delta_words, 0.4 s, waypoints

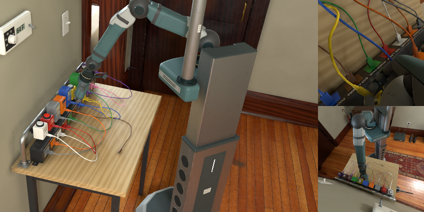R -295 1088 1667, -32 73 61, -25 55 -80, 0, tips 17 36 106, 19 56 108, 7 45 62. Base. Camera 1216, 6 55 83, 99 -11 0

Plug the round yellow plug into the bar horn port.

R right 4 tipaway 0t500504498i501494497m500500500 B500500500
